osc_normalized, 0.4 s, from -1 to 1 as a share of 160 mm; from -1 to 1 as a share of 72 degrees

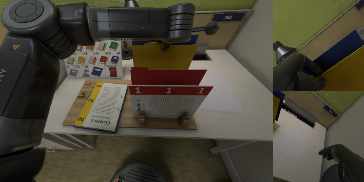R 370 -479 384, 0 0 -100, 100 0 0, 96, tips 15 -12 123, 21 106 124, 4 106 125, -13 107 122, -28 104 102. L 629 -3 273, 39 7 -92, -91 -16 -39, 0, tips 15 -39 124, 24 -51 125, 7 -52 125, -10 -40 60, -21 -39 54. Base. Head 13 40. Camera 164 16 498, 62 17 -76, 22 -98 -4

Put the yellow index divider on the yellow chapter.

[0.000, 0.000, 0.000, 0.000, 0.000, 0.000, -1.00, 0.000, 0.000, 0.000, 0.000, 0.000, 0.000, 0.000, 0.000, 0.000, 0.000, 0.000, 0.000, 0.000, 0.000, 0.000, -0.001, 0.032, 0.133, -0.031, 0.184, 0.001, 1.00, 0.000, 0.000, 0.000, 0.000, 0.000, 0.000, 0.000, 0.000, 0.000, 0.001, -0.005, -0.013, -0.003, -0.008, -0.015, 0.000, 0.000, 0.000, 0.000, 0.000]
